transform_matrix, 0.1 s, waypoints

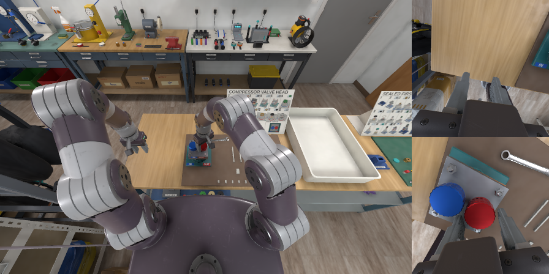R 450 13 145, -1 0 -100, 60 -80 0, 59. L 388 320 216, 2 0 -100, 4 -100 0, 37. Base. Head 0 55. Camera 15 2 861, 57 0 -82, 0 -100 0
right matrix: 0.800 0.600 -0.007 0.450 0.600 -0.800 0.000 0.013 -0.006 -0.004 -1.000 0.145; gripper: 0.059
left matrix: 0.999 0.041 0.015 0.388 0.041 -0.999 -0.003 0.320 0.015 0.003 -1.000 0.216; gripper: 0.037
base: 0.000 0.000 0.000
head: 0.002 0.960

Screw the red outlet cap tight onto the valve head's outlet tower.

right matrix: 0.575 0.818 -0.009 0.453 0.818 -0.575 0.005 0.011 -0.001 -0.010 -1.000 0.146; gripper: 0.056
left matrix: 0.999 0.032 0.015 0.388 0.032 -0.999 -0.002 0.320 0.015 0.003 -1.000 0.216
head: 0.000 0.960
